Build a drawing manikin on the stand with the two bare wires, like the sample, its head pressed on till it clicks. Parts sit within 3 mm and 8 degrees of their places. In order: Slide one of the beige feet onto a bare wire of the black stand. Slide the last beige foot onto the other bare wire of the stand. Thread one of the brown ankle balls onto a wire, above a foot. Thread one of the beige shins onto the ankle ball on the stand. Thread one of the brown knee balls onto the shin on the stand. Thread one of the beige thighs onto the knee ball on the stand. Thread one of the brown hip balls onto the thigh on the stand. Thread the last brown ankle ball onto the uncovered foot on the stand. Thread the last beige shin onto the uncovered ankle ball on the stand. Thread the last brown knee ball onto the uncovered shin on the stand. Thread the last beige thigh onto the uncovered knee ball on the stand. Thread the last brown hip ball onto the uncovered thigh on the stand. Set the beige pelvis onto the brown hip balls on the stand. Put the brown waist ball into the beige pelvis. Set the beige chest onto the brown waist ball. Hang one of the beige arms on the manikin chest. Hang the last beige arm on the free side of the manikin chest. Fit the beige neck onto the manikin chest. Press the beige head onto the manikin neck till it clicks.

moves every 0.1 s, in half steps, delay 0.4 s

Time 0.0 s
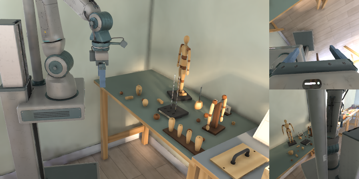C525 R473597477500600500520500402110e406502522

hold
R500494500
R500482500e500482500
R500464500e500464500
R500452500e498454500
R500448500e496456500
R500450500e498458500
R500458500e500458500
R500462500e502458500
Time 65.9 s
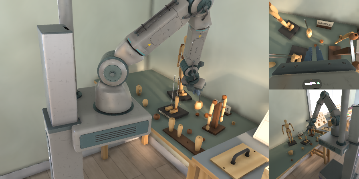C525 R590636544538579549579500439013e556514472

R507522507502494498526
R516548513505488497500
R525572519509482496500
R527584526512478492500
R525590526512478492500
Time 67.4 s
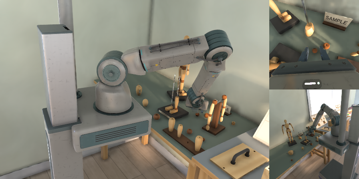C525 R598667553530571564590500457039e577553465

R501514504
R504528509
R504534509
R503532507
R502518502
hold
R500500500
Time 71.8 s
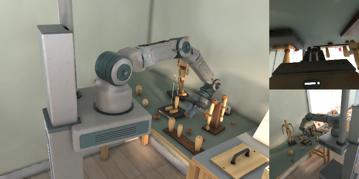C525 R578668534437562454559500419021e556573531

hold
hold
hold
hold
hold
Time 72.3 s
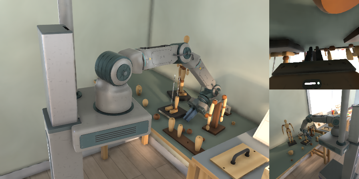C525 R577673533435561455557500418011e557579529

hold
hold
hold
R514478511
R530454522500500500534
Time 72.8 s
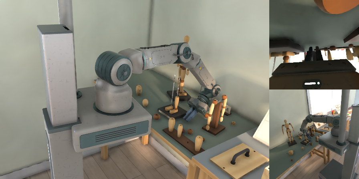C525 R578673533435561455557500418011e557578529

R536430532503498496500
R531416537505494493500
R515402540509488487500
R499398536511484484500
R491396535514484482500
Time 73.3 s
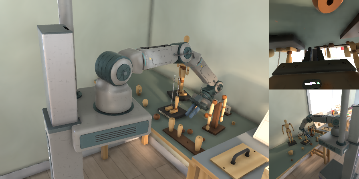C525 R582667536435562455557500418032e558578529

R489398535516482483500
R488398538518482483500
R484400540518482483500
R477404542518482483500
R468410549520480484500e430412492
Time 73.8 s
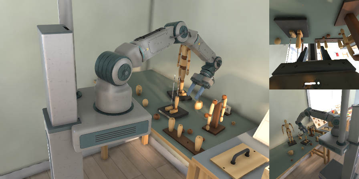C525 R584641546450574455567500425045e551555532

R454418556522478484500
R443430560524478484500
R432446564524480484500
R423462566524480484500
R413478566523480486500
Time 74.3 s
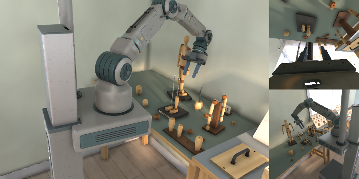C525 R577616558470588462579500438045e535528531

R409490565523482488500
R409496565522482490500
R407500565522482490500
R405502565522482492500
R405502565524482493500
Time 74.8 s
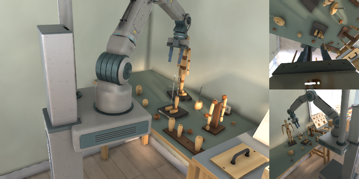C525 R557605575489597478589500455045e516511526

R407506565524482493500
R406512561524482493500e453490499
R407526559525480495500e456494504
R407540555529480496500
R415558546529480496500
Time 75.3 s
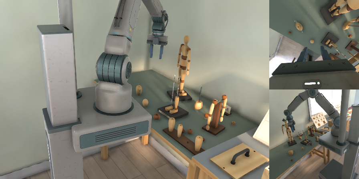C525 R533605593499600498595500470045e503504524

R423570538529478496500
R433584527529478498500
R443594519529480500500
R453600511527482499500
R456604505524482501500
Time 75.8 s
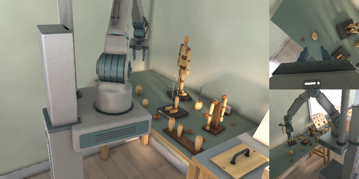C525 R509615607503597522599500488045e493504526

R459606502524482501500
R463606503524482503500
R463604503524482503500
R462600505524484505500
R472584509518488504500
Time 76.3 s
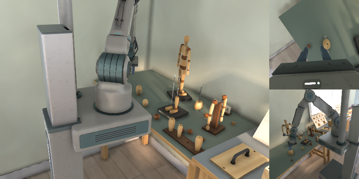C525 R495641611498589545600500505045e496513535

R484562511510494502500
R493534507
R498512502
hold
hold
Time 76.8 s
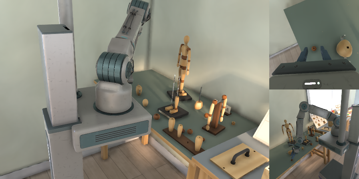C525 R486665613489579560598500519045e507535549

R500500500500498500500
hold
hold
R499514506
R498526512
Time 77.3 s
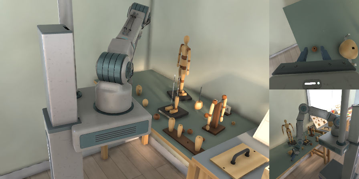C525 R485668613488579560598500519045e508539551

R497530514
R500524512
R498514508
R500506502
hold
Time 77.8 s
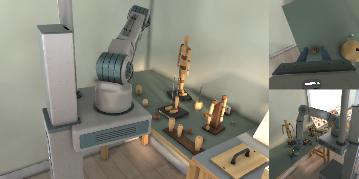C525 R485672615488579560598500520045e508542552

R500500500500500502495
R500500500
R502498500500502500495
R500498500
R500498500500500500495
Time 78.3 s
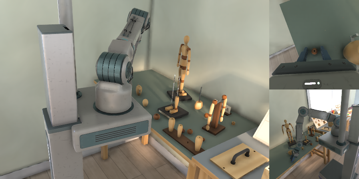C525 R485674616488579560598500520045e508546554

hold
R500500500500500500495
hold
R500500500500500500495
hold
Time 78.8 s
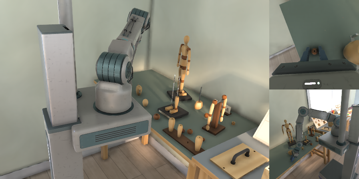C525 R485674617488579560598501519031e508546553

R500500500500500500495
hold
R500500498500500500495
hold
hold
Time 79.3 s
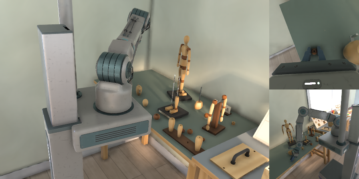C525 R485674617488579560598501519022e508546553

hold
R502474500
R509446498
R528422491500502500500
R546414485500506500500
R556410483500506500500
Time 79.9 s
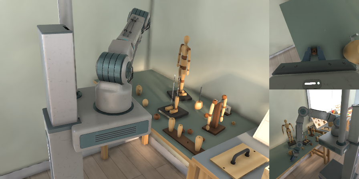C525 R485674616488579560598501519021e508546553

R558410483500506500500
R560410484500506500500
R561410482500506500500
R561412482500508500500
R563412482500508500500
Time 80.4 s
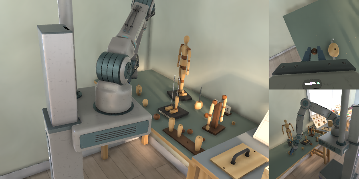C525 R495653613490579561599500516021e512529544

R566416476500506500500
R571420473500506500500
R576428466500508500500
R579440461498508500500
R584458449500506500500
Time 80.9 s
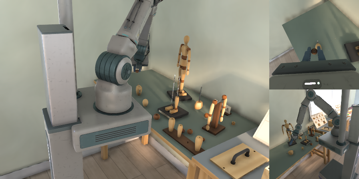C525 R511629608494579561600500509021e519511526

R587476442500506500500
R587488434500506500500
R582494429500506502500
R576492424500508500500
R573490419500508500500
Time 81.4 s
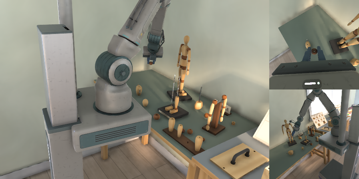C525 R532614598498579561600500503021e528502505

R568488416500506500500
R566488413500506500500
R565486411500506500500
R558488416500506500500
R543506437
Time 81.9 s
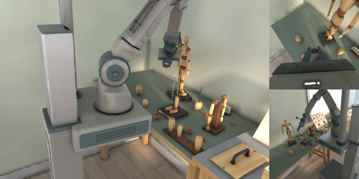C525 R552611578502579561600500497021e540502483

R525526464500504502500
R511524486
hold
hold
hold
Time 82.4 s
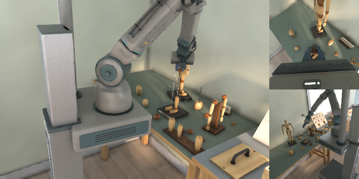C525 R566610558505579561600500492021e545504460

hold
hold
hold
R500502500
R500504502
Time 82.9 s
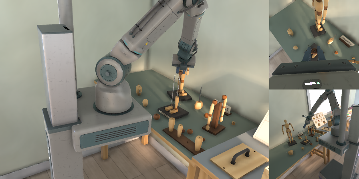C525 R567612557505579561600500491021e546505459

R500508502
R500510502
R500512502
R500510502
R500510500
R500512500
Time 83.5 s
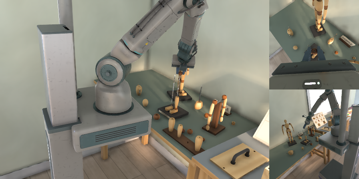C525 R567613557505579561600500491021e547506460

R500512500
R500510500
R500508500
hold
hold
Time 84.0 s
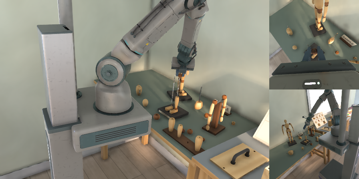C525 R567616557505579561600500491021e548507461

R500530500
R500560500
R500584502
R500590500
R500588500
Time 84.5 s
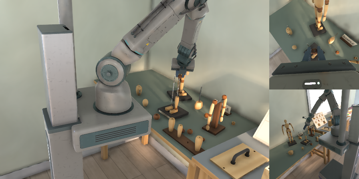C525 R567618557505579561600500491021e549507462

R500578498498500498500
R500556498
R498534500
R500514500500500500500
hold
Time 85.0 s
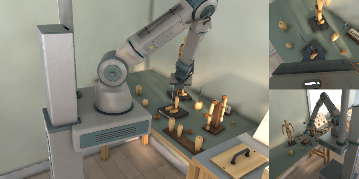C525 R567640557505579561600500491021e559518472

hold
hold
R500502498500500500510
R500502498500500500507
hold
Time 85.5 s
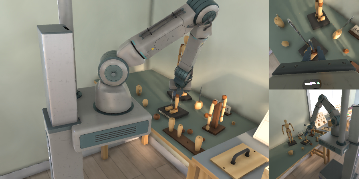C525 R567646557506579561600500491021e563523477

hold
R500498500
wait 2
R498478481
R496458458500500500526
R489452431
R485466413
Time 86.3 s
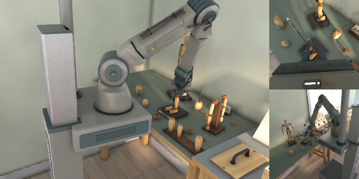C525 R567646557505579561600500492028e563523477

R479494402500498502500
R476522397
R474536397
R472538396500498500500
R469538398
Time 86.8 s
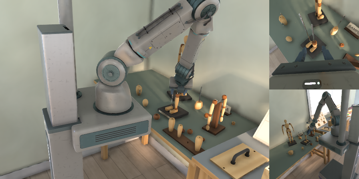C525 R565638544506579561600499491054e558516462

R472540405
R481546431500498502500e504546431
R488546459e515546458
R496530481e513528486
hold
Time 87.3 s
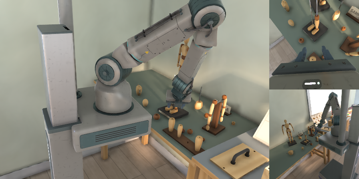C525 R558646517505579561600500493054e557521440

hold
hold
R500500500
hold
hold
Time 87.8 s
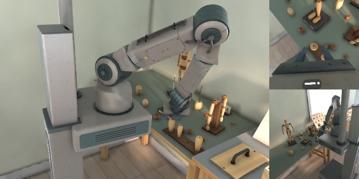C525 R555654506503579561600500494054e559529430

R500518512500500498500
R501534527
R502542531
R501536525
R499522514
hold
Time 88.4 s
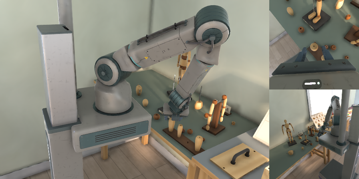C525 R555656508504579561600500494054e560530432

hold
hold
R500500500502500500467
hold
hold
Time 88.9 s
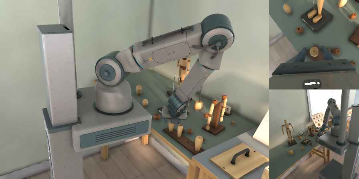C525 R555663513504579561600500494054e567537441

hold
hold
hold
R500476500
R502450502
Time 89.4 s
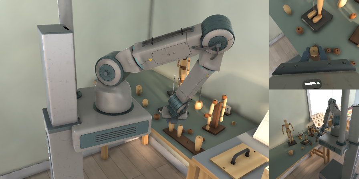C525 R555663513504579562600500494030e567537440

R505428515
R509420535500502500500
R514414554
R515412566
R519412569
R518412571
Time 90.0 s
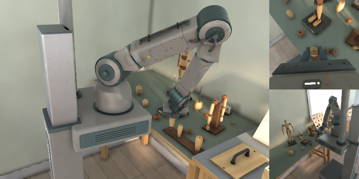C525 R555654514504579562600500494030e562529439

R520412571500502500500
R518412571
R518412573
R520412571502500502500
R520412571
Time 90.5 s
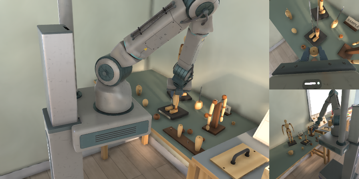C525 R560631530504579561600500493030e550512444

R517420567500502500500
R514452554
R509486538
R507502518
hold
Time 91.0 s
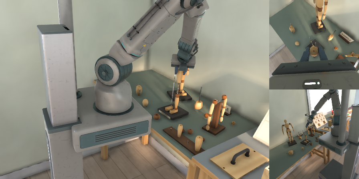C525 R565607549504579561600501492030e543505448

hold
hold
hold
R500500500
hold
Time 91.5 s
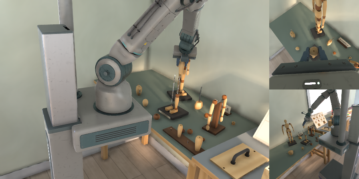C525 R567601557505579560600500491030e543503454

hold
R500502500
R500504500502500502500
R500508500
R500510500502500500500
R498510502
R498510502
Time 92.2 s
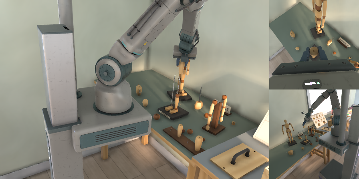C525 R567602557505579560600500491030e543503454

R500512500
R502512500
R500512500
R500512500
R500510500
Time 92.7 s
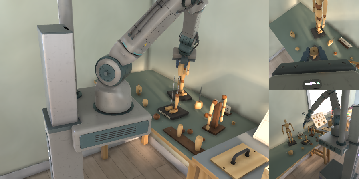C525 R567604557504579561600501491030e544504454

R500508500
R500506498
hold
hold
hold
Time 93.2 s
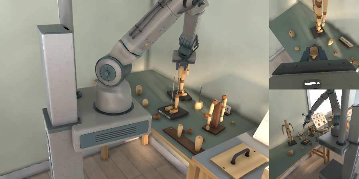C525 R567607558504579561600501491030e546505456

R500524500
R500548500
R500570502
R500580500
R500576500
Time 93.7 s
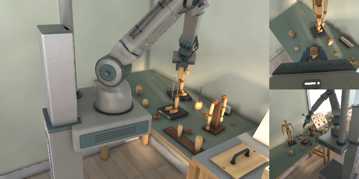C525 R567608557505579561600501491030e546506456

R500562498
R500542498
R500526500
R500510500
R500502500
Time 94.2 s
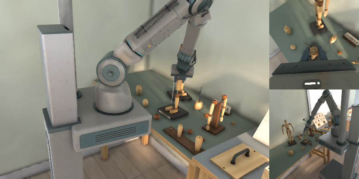C525 R567627557504579562600501491030e554512465

hold
hold
R500500500500500500510
R500500500500500500507
hold
hold
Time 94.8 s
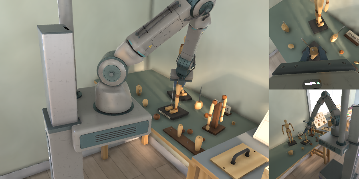C525 R567632557504579561600501491030e556515469

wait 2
R498478481
R495454462500500500514
R498426451502504500500
R498410457502508500500
R505396476500512500500
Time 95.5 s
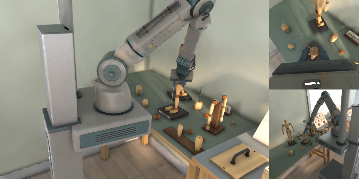C525 R567632557504579561600501491037e556515469

R512394502500516500500
R533414537500522500500
R554440568500524500500
R569470585500522500500
R575496584500522500500
